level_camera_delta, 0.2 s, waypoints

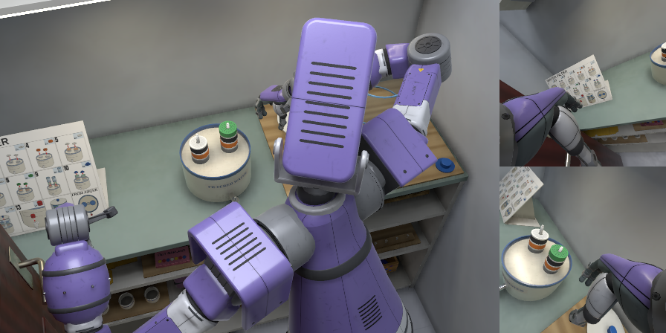R 31 1079 1036, -2 100 -1, -72 -1 69, 56, tips 15 11 125, 24 82 125, 6 82 126, -10 40 66. L -409 995 605, 0 100 0, 61 0 -80, 96, tips 15 12 123, 21 -106 124, 4 -106 125, -13 -107 122. Base. Camera 1307, -2 78 63, 100 3 0

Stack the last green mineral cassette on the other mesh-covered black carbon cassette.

R562521505500511499500t500500500i500500500m500499500r500500500 L500500500500500500500 B500500500
